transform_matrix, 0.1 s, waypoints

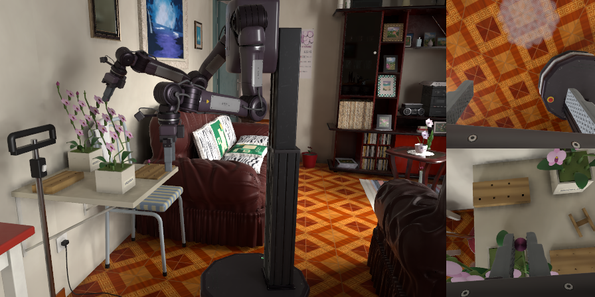R 666 -108 396, 48 -15 -86, -28 -96 1, 13. L 342 440 252, 0 0 -100, 0 -100 0, 110. Base. Camera 246 1493 542, -6 -97 -23, -100 6 0
right matrix: 0.830 -0.282 0.481 0.666 -0.240 -0.959 -0.147 -0.108 0.503 0.006 -0.864 0.396; gripper: 0.013
left matrix: 1.000 0.000 -0.002 0.342 0.000 -1.000 -0.002 0.440 -0.002 0.002 -1.000 0.252; gripper: 0.110
base: 0.000 0.000 0.000

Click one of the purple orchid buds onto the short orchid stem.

right matrix: 0.829 -0.286 0.481 0.666 -0.249 -0.958 -0.141 -0.109 0.501 -0.003 -0.865 0.383; gripper: 0.010
left matrix: 1.000 0.000 -0.001 0.342 0.000 -1.000 -0.001 0.440 -0.001 0.001 -1.000 0.252
